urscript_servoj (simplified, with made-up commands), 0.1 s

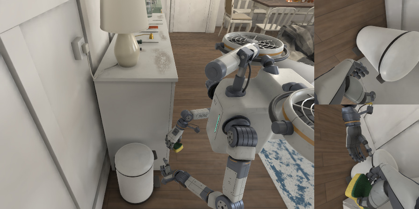R joints -36 18 -4 130 23 -64 -31, 243 -157 415, -3 -15 -99, 74 66 -12, 42, tips 16 12 125, 21 70 126, 4 68 126, -13 64 123, -27 64 109. L joints 4 31 -62 90 38 -14 145, 316 -46 380, 33 -94 -3, -17 -9 98, 50, tips 15 -15 125, 21 -79 125, 4 -79 125, -12 -80 122, -27 -82 109. Torso joints 250. Camera 384 665 1360, -2 -80 -60, -100 2 2
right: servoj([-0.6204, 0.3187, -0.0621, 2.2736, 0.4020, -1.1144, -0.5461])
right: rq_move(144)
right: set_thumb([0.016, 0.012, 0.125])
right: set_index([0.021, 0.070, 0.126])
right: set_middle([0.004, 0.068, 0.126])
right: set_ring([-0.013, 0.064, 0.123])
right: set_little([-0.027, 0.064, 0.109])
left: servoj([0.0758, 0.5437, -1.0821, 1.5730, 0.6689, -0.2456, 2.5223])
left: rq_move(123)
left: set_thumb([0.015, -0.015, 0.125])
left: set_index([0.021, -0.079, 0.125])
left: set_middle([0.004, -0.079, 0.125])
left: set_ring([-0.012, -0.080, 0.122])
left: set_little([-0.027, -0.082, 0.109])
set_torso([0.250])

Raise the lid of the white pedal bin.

right: servoj([-0.6208, 0.3202, -0.0530, 2.3114, 0.4046, -1.1509, -0.5354])
right: rq_move(184)
right: set_thumb([0.015, 0.020, 0.125])
right: set_index([0.021, 0.067, 0.125])
right: set_middle([0.004, 0.066, 0.125])
right: set_ring([-0.013, 0.063, 0.122])
left: servoj([0.0540, 0.5533, -1.0476, 1.6249, 0.6479, -0.2879, 2.5326])
left: set_thumb([0.015, -0.014, 0.125])
set_torso([0.227])
